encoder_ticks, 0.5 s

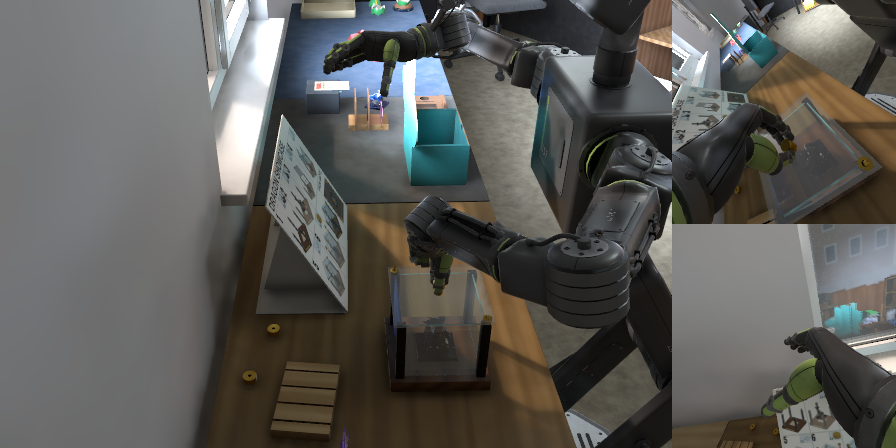R joints 95 59 -68 140 -140 67 -56, 455 -92 1277, 50 72 -48, 86 -36 35, 96, tips 15 -12 123, 21 106 124, 4 106 125, -13 107 122, -28 104 102. L joints 103 63 -115 126 117 -49 -49, 316 148 981, -3 0 -100, 13 99 -1, 12, tips 15 -32 124, 25 -58 125, 6 -59 125, -10 -43 56, -20 -38 54. Torso joints 459. Camera 480 1144 1754, 1 -84 -54, -100 0 -2
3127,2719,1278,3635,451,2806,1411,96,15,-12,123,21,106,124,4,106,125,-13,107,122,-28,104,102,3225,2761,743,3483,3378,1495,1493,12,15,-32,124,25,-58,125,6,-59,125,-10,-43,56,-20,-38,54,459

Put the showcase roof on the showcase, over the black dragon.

3127,2719,1278,3635,451,2806,1411,96,15,-12,123,21,106,124,4,106,125,-13,107,122,-28,104,102,3223,2762,742,3483,3376,1496,1492,0,15,-30,124,25,-59,125,6,-60,125,-10,-43,55,-19,-38,54,459
